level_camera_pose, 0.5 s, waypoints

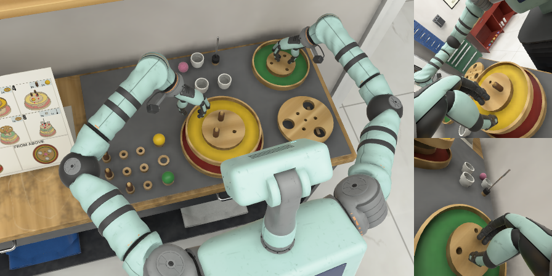R 310 1172 877, 2 100 -1, -94 3 33, 24, tips 12 21 105, 17 57 105, 3 58 105. L 13 1062 607, 1 100 0, -100 1 0, 28, tips 12 -19 105, 21 -59 106, 6 -60 105. Base. Camera 1226, 4 89 45, 100 -5 0
R577793469502600499406503533024t500500500i500500500m500500500 L503765402501600500400501500028t500500500i500500500m500500500 B500500500

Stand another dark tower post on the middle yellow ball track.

R577793469503600499406503533023i499500500 L460774388500600499400500493028
